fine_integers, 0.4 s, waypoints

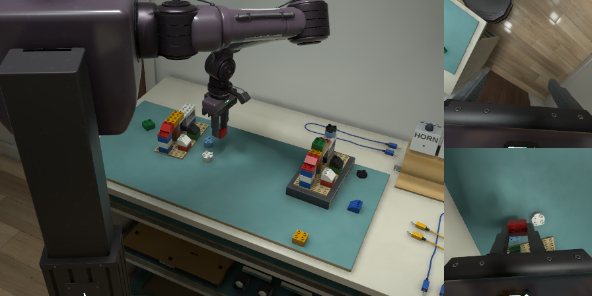R 341 -328 100, 0 0 -100, -79 62 0, 30. L 433 352 456, 0 0 -100, 0 100 0, 110. Base. Camera -922 -262 991, 80 -5 -60, -5 -100 1
34098,-32769,10014,13741,-28226,6,3045,43263,35179,45584,-7,-31399,-20,11000,0,0,0

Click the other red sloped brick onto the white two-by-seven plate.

38556,-28231,12562,4999,-30969,-17,22,43253,35211,45559,-6,-31401,-18,11000,-12,0,0
